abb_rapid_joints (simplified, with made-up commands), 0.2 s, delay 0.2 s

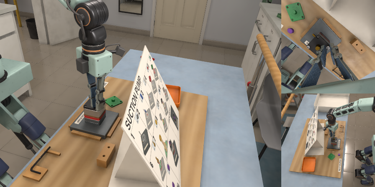R joints -14 22 -22 103 11 56 107, 499 -28 128, 0 1 -100, 87 -49 0, 14. Torso joints 280. Base. Camera 778 -587 569, -20 82 -54, 96 27 6
MoveAbsJ [-14.1,22.4,-22.2,103.3,10.7,56.1,107.0], v10, fine, tool0;
g_MoveTo 13.7;
Set_torso [279.5];
Set_base [0.0,0.0,0.0];

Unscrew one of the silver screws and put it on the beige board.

MoveAbsJ [-21.0,23.6,-30.8,103.6,14.9,56.3,146.4], v200, fine, tool0;
